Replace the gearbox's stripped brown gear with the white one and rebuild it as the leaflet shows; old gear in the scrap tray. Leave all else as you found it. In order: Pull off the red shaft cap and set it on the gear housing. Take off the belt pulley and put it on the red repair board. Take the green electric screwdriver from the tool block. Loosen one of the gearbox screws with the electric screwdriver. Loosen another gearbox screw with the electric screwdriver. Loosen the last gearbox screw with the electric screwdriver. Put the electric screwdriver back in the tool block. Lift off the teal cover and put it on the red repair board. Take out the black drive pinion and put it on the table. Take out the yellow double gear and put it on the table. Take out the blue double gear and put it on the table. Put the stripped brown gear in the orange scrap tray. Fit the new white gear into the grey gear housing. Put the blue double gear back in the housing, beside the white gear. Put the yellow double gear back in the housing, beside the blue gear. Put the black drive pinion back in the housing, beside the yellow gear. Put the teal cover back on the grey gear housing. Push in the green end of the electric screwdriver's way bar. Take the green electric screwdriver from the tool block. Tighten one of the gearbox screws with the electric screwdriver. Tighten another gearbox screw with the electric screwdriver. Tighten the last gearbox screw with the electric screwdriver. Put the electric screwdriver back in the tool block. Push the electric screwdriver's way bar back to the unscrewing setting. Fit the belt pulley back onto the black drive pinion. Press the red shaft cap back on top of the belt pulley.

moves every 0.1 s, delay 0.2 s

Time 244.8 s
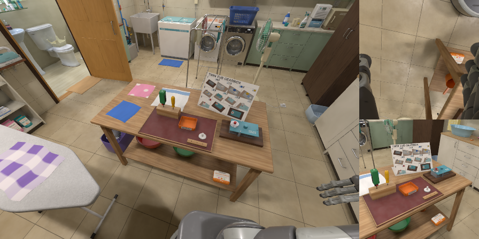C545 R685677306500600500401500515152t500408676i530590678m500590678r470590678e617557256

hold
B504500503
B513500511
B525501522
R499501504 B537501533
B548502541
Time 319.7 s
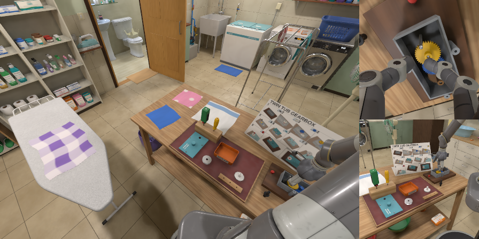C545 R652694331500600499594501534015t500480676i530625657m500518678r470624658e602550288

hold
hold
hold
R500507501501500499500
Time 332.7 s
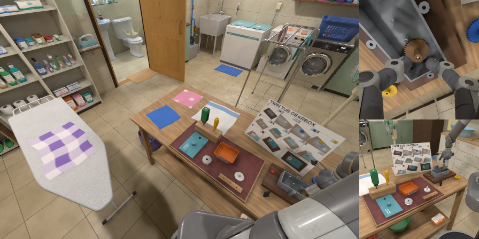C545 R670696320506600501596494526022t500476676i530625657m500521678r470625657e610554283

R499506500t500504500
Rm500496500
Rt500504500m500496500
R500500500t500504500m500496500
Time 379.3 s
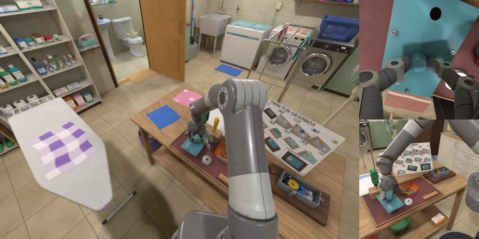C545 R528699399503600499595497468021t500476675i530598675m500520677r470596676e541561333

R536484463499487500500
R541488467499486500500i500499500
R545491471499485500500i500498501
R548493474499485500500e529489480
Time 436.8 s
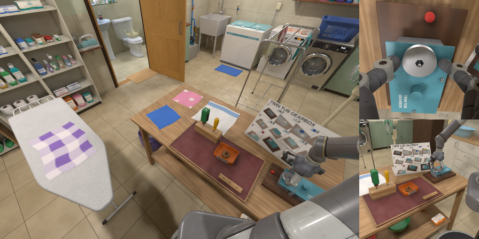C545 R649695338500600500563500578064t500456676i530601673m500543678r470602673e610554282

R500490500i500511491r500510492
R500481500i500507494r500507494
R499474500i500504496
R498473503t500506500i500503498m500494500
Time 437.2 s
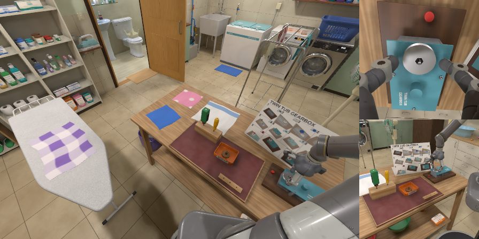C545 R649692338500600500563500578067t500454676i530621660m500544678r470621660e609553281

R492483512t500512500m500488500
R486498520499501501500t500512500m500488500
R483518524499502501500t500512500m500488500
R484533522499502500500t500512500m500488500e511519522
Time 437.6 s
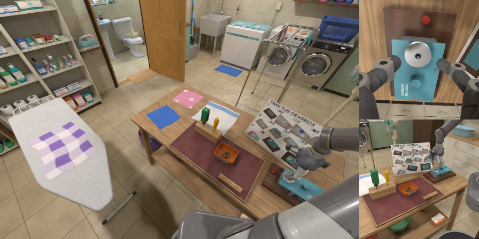C545 R647683340500600501563499578059t500458676i530625656m500540678r470624657e604548280

R488537518t500512500m500489500e513521521
R490533514500501500500t500506499i500499501m500491498r500499501e510519519
R493524509t500501500i500500499m500499500r500501500e506514515
R495516505t500504499i500499500m500494498
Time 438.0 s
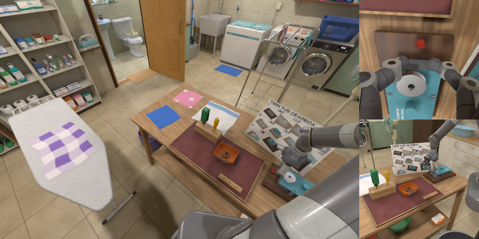C545 R640696350500600499565501576027t500473676i530625657m500524678r470624657e607555289

R498507503t500513496i500497502m500481493r500495504
Rt500501500i500503497m500500501r500499500
Rt500507498i500503497m500492498r500497503
Rt500496502i500503497m500510504r500503497
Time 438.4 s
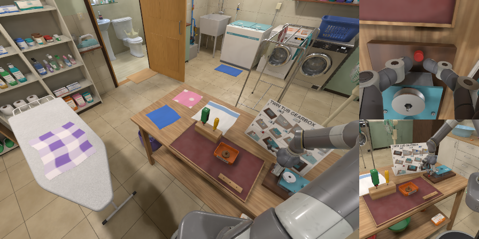C545 R639702352500600499565501576009t500480674i530618663m500512674r470622659e609559294

R500502499i500503497
R499509499i500503497
R499514499i500505496r500505496
R499513499r500505496
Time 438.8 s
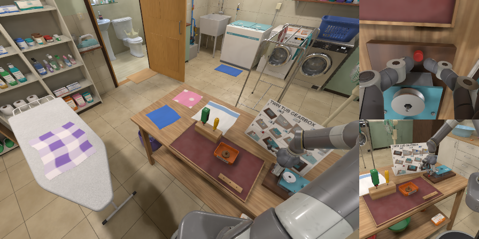C545 R639703352500600499565501576017t500478675i530616664m500519677r470621661e609559294

R500509500t500504500i500509492m500496500
R500504500
Rt500505500m500495500
Rt500501499i500503497m500498499
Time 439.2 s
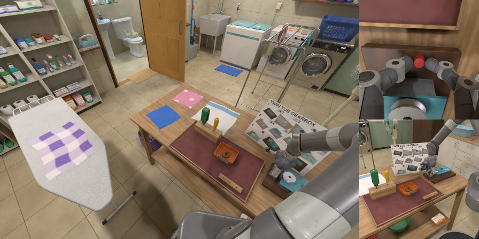C545 R638708352500600499565501576017t500478676i530621660m500519678r470624658e611562296

Rt500503499i500502499m500494498r500498501
R500501500500500501500t500506498i500497502m500489496r500494505
R500501500t500507498i500493505m500489496r500493506
Ri500492506m500488496r500492506
R500498500t500508497i500492506r500492506
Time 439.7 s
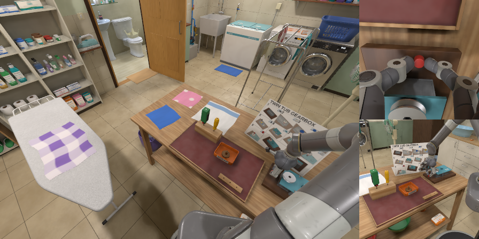C545 R638708352499600499565501576015t500480676i530621660m500518678r470622659e611562296

R500490500i500492505r500492506
R500480499i500492505r500492505
R501472498i500492505r500492505
R503468496i500492505r500492505
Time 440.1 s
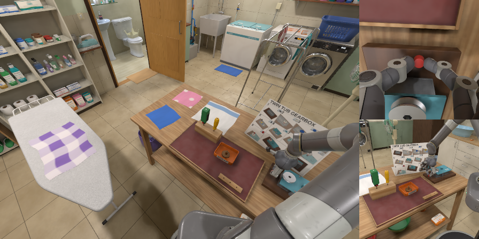C545 R638706352499600499565502576014t500480676i530611667m500517678r470613666e611561295

R507466491i500492505r500492505
R511468485i500493504r500492505
R517476477
R520486474
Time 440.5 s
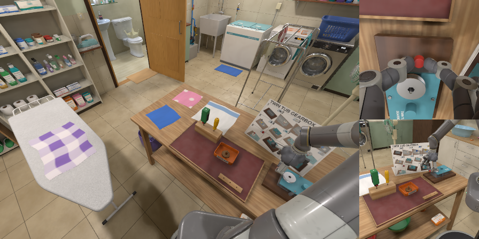C545 R640692350499600499565501576014t500480676i530602673m500517678r470604672e606553289

R517497478
R511503486e507503490
R505504493
hold
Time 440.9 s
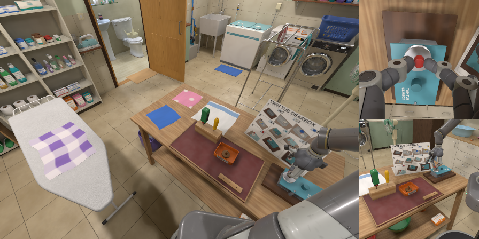C545 R647686340499600499565501576014t500480676i530598675m500517678r470598676e605550282

hold
R499502501
R500504501
R500505501
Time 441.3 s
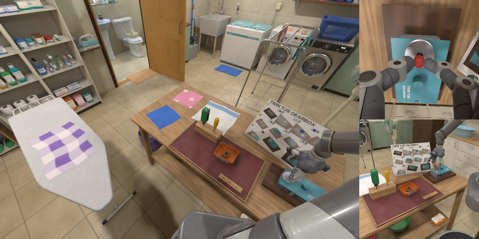C545 R649686338499600499565501576014t500480676i530598676m500517678r470598676e607550280

R500505501
R500504500
R500503500
R500502500
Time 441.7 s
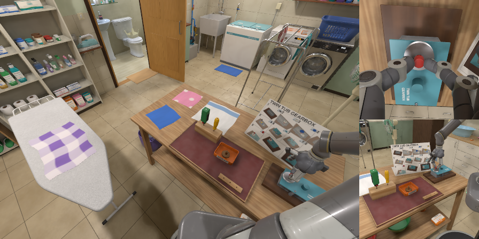C545 R649688339499600499565502576014t500480676i530598676m500517678r470598676e608551281

hold
hold
R500502500t500510497i500500499m500484494r500502498
R500503500t500511496i500501499m500483493
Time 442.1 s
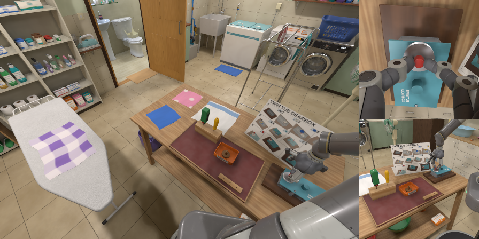C545 R649689339499600499565501576014t500480675i530598676m500517678r470598676e608552281

R500503500t500504499i500501500m500494498r500501500
Rt500499500m500501500r500499501
Rt500497500i500499501m500503500
Rt500496500m500503500r500498501
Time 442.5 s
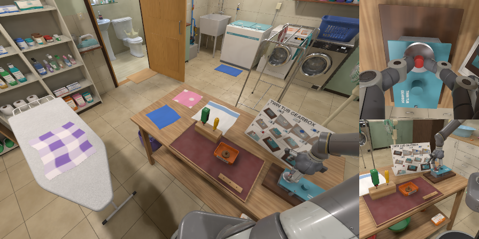C545 R649690339499600499565501576013t500480676i530598675m500517678r470600674e608552281

Rm500503500
hold
Ri500512493m500502500r500512493
R500499500i500520488r500515491
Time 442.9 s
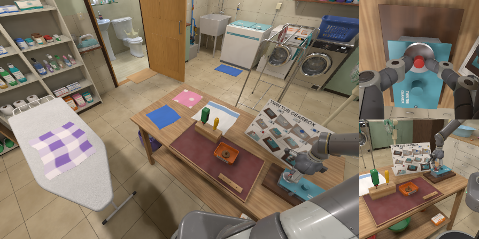C545 R649691339499600499565501576021t500477676i530597676m500521678r470598676e609552281

R500495500t500499500i500520487r500516490
R500492500t500504500i500518486m500496500r500518486
R500491500t500504499i500510492m500494498r500513490
R500492500t500513496i500501499m500481493r500504497
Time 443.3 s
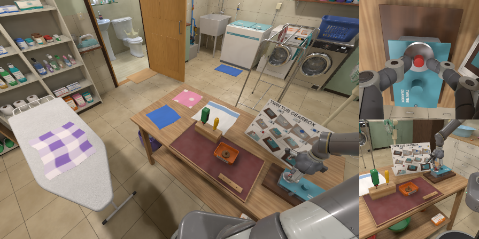C545 R649690339499600499565501576023t500476676i530614666m500522678r470611668e608552281

Rt500503499i500502498m500496499r500504497
Rt500510496i500498502m500487495r500498501
R500500500t500499502i500504497m500506504r500503497
Rt500500502m500502503
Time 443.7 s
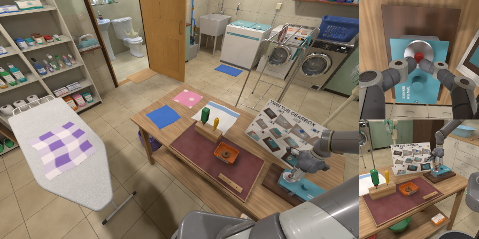C545 R649687339499600499565501576003t500484674i530622660m500511675r470623659e607550280

Rt500499503m500503504
Rt500502501m500499501
Rt500504501m500496501
Rt500505500m500496500
Rt500505500m500496500
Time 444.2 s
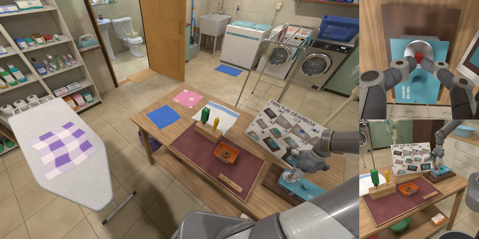C545 R649687339499600499565501576004t500484676i530623658m500512678r470621660e607550280

Rt500505498i500501499m500493497r500503497
Rt500514493i500498501m500478489r500499500
R500503500t500518491i500492506m500472485r500494505
R500506500t500512495i500489509m500481491r500488509
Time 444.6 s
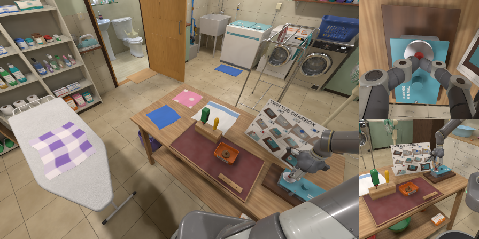C545 R649687339499600499565501576000t500489676i530623659m500508678r470621660e607550280

R500506500t500505498i500488509m500491496r500488509
R499507499t500500499m500498499r500492505
R499508499t500505497i500500499m500491496r500503498
R499508499t500517491i500505496m500474486r500507495
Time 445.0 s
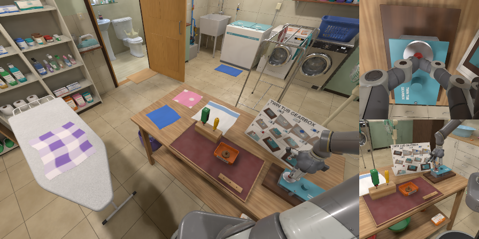C545 R649688339499600499565501576000t500489675i530609670m500507677r470607671e607551281

R499508499t500528485i500505497m500461475r500503498
Rt500528484i500496503m500460473r500500499
Rt500528484i500492505r500499500
Rt500528484i500495503m500460474
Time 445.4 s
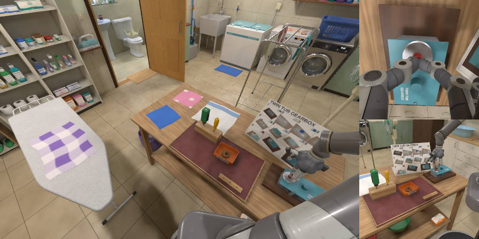C545 R650688339500600500565501576000t500489674i530612667m500506675r470608670e608551281

Rr500503498
R499503498i500498501
R499498498t500528485i500497502r500506496
R499496499t500518490i500502498m500472483r500510493
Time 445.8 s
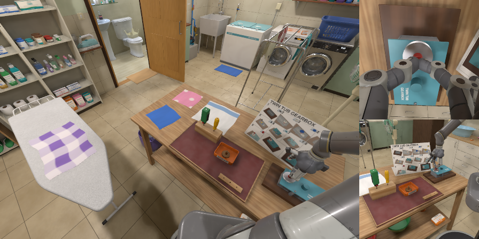C545 R649688339500600499565501576000t500490674i530605672m500506675r470603673e608551281

R499496500t500500498i500513491m500496496r500516488
Rt500487501i500514490m500514501r500514490
R500499500t500486501i500516489m500516502
Rt500493502i500512491m500509503r500505496
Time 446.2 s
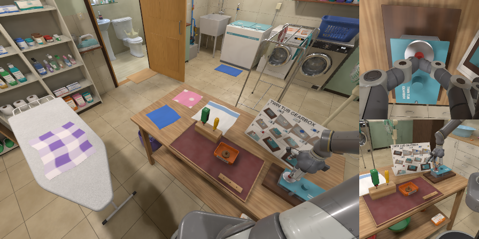C545 R649687339499600499565501576000t500489674i530607670m500507676r470609669e607550281

Rt500494501m500507502r500506495
R500501500r500506494
R500506500t500497500r500505495
R500510500i500502498
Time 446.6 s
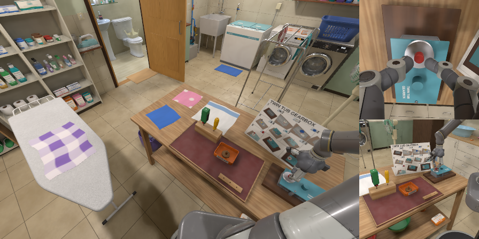C545 R649686338499600499565501576018t500478676i530624658m500520678r470621661e607550281

R500510500r500505496
R500507500r500505496
R500503500
hold
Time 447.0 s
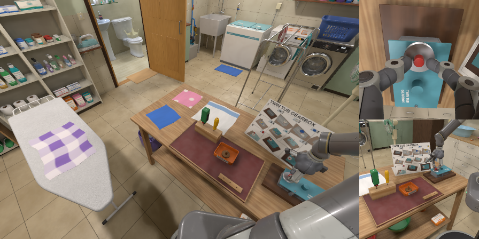C545 R649690338499600499565502576022t500476676i530623659m500522678r470621660e608552282

Rt500504500i500502498m500496500
Rt500508498i500500499m500487496r500499501
Rt500516494i500497503m500475489r500495504
Rt500520492i500493505m500469485r500492506
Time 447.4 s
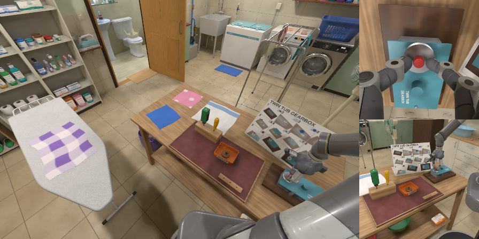C545 R649691338499600499565501576020t500477676i530623659m500520678r470625657e608552282

Rt500514495i500489509m500479491r500492506
R500499500t500508497i500492506m500487495r500492506
R500498500t500506498i500492505m500490496r500492506
Ri500492505m500490496r500492505
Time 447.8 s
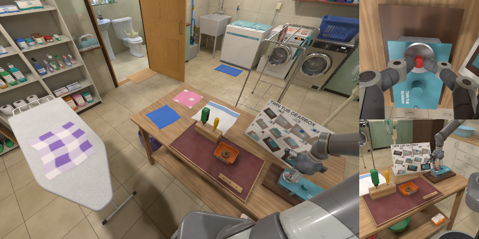C545 R649691338499600499565502576012t500481675i530613666m500516677r470617663e608552282

Ri500492505r500492505
Rt500506498i500492505m500490497r500492505
Rr500492505
Rt500504499i500498501m500493498r500495503
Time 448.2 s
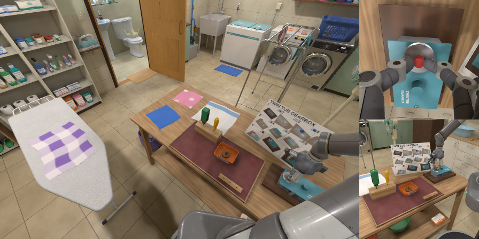C545 R649690338499600499565502576013t500480675i530604672m500517677r470607670e608552282

Rt500502500i500502499m500497499r500501499
R500500500t500499500i500504498m500501500r500505497
Rt500498500m500502500
R499498500t500497499m500503499
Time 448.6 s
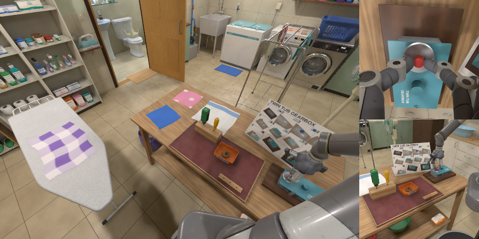C545 R649690338499600499565501576015t500479676i530602674m500517678r470602673e608552282

R499490500t500496499m500504499
R499481499t500497500i500502498r500503498
R497473497t500489501i500509494m500511501r500510493
R493467494t500481501i500511492m500519501r500514490
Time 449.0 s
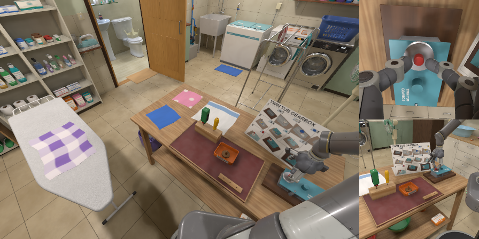C545 R649687338499600499565501576021t500476675i530604672m500521677r470606670e607551281

R483468485t500474501i500513490m500526501r500513491e477477481
R473473477t500479500i500511491m500521500r500509493
R469478472i500510492m500513500r500505496
R467480471r500502498
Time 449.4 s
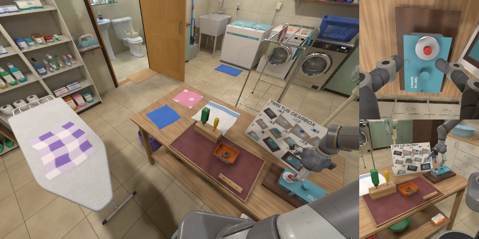C545 R643674334499600499565501576061t500457676i530616664m500541678r470621660e599543275

R468483473t500497500i500504497r500504496
R472485475t500498500r500503497
R479489481m500501500r500504497
R486492488r500504496
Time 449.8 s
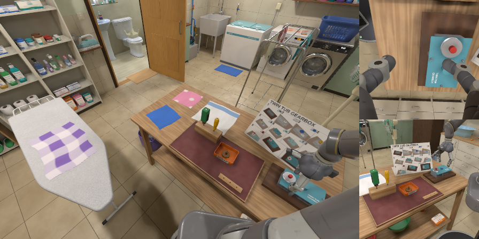C545 R631666323500600500565500576078t500449676i530624657m500550678r470622659e582532267

R493496494r500503497
Rr500501499
hold
hold
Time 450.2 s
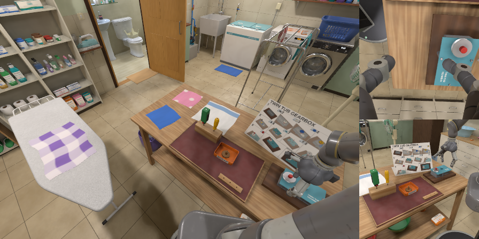C545 R625663317499600499565501576079t500448676i530625657m500550678r470625656e573528265

hold
hold
hold
hold
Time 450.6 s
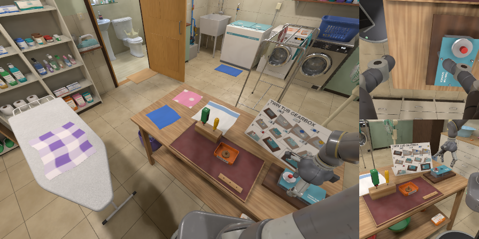C545 R625663317499600499565501576079t500448676i530625657m500550678r470625657e573528265

hold
hold
hold
hold
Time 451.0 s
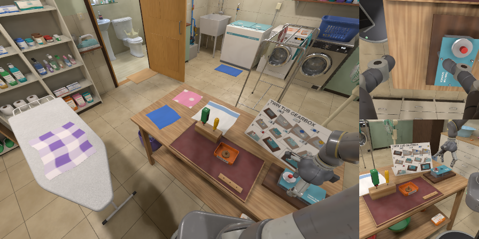C545 R625663317499600499565501576079t500448676i530625657m500550678r470625657e573529265

hold
hold
hold
hold
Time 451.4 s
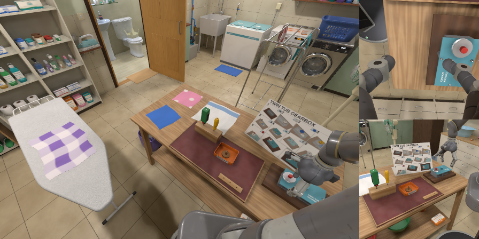C545 R625663317499600499565501576079t500448676i530625657m500550678r470625657e573529265

done
